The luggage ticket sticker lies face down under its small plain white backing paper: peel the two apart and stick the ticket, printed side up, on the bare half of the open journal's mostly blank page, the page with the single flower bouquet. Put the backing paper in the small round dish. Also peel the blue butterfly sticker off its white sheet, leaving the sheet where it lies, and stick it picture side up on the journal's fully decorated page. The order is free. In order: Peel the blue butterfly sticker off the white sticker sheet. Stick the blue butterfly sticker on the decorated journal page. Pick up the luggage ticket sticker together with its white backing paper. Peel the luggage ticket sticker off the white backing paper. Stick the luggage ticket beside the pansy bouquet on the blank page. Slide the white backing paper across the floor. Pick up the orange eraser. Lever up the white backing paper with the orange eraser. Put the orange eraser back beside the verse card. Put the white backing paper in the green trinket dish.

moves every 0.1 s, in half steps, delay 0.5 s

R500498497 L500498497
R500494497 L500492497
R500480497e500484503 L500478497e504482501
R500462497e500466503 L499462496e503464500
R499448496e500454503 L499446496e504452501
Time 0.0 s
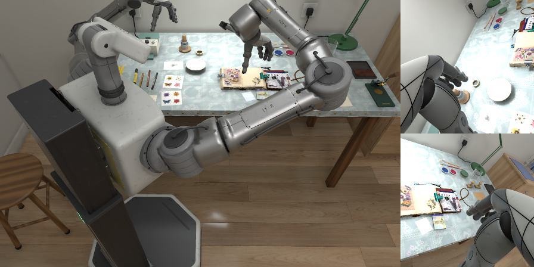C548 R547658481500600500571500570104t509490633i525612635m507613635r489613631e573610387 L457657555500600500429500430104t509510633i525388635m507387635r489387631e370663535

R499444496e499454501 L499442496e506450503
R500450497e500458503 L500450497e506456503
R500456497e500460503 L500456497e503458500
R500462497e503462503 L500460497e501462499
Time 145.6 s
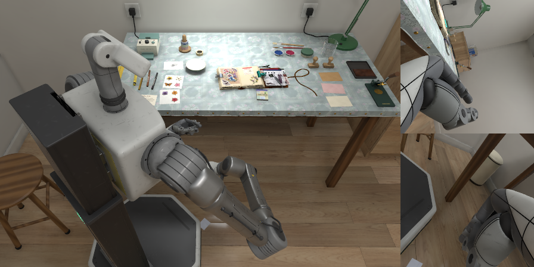C548 R506792435500600500425500566000t522547587i519551634m506547581r489543572e549725341 L493717452575458449440490420002t516463634i517436636m507453580r489456571e354740453

R500542500e500544503 L497542500e500544500
R500542500e500544503 L497542500e500544500
R497540500e501544501 L500542500e500544503
R499540499e501542501 L500540500e500542506
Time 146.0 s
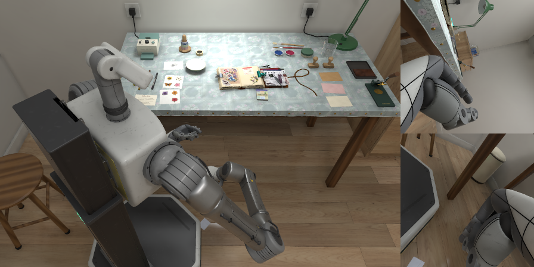C548 R506801435500600500425500566000t522547587i519551634m506547581r489543572e548734341 L493726452575457449440490420002t516463634i517436636m507453580r489456571e353749452

R500540500e500542500 L499540499e500542503
R500540500e499544501 L499540499e500542503
R499540499e499544501 L499540499e500542503
R499544499e499544501 L499544499e500544494
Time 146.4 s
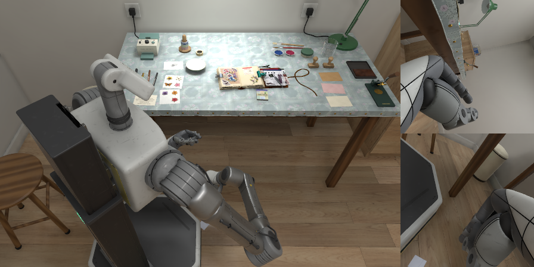C548 R506810435500600500425500566000t522547587i519551634m506547581r489543572e548743341 L493735452575458449441490420002t516463634i517436636m507453580r489456571e353757453

R500544500e501544501 L499544499e500544497
R500540500e501544501 L500542500e500544503
R500542500e501544501 L499542501e500544500
R499542499e500544500 L497540500e500542500
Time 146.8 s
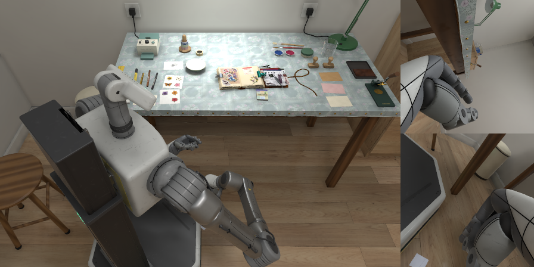C548 R506819435500600500425500566000t522547587i519551634m506547581r489543572e548752341 L493743452575458449440490420002t516463634i517436636m507453580r489456571e353766453

R499540499e501542501 L499540499e500542506
R500540500e501544501 L500542500e500542503
R500544500e499544501 L500544500e500544497
R500540500e499544501 L499540499e500542503
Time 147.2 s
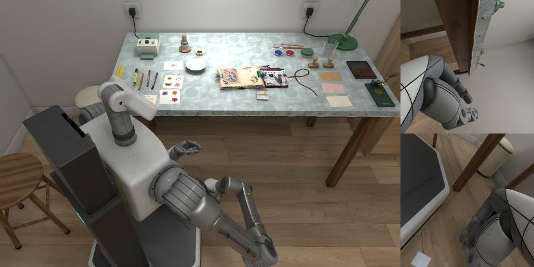C548 R506828435500600500425500566000t522547587i519551634m506547581r489543572e548761341 L493752452575458449440490420002t516463634i517436636m507453580r489456571e353775453

R499538499e501542501 L499538499e500542506
R500540500e501542501 L499538499e500542506
R500544500e499544501 L500542500e500544497
R499540501e499542501 L500542500e500542500
